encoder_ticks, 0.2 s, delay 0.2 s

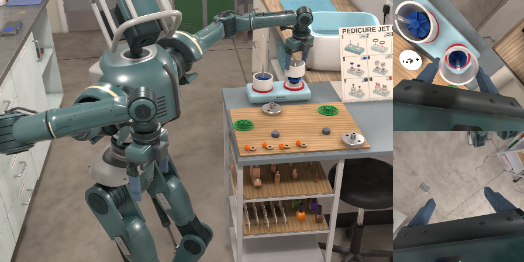R joints 14 111 10 120 -59 100 -148, 299 -376 291, 0 0 -100, 0 100 0, 110. L joints 70 90 -65 68 82 -100 -52, 313 684 146, -12 7 -99, 49 87 0, 78. Torso joints 428. Base. Camera 873 -1181 1040, -41 74 -53, 89 46 -4
2208,3313,2161,3416,1371,3182,364,110,2849,3072,1313,2819,2975,905,1453,78,428,0,0,2048

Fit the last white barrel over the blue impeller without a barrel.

2209,3313,2161,3416,1371,3182,364,110,2823,3074,1294,2824,2995,946,1461,74,428,0,0,2048
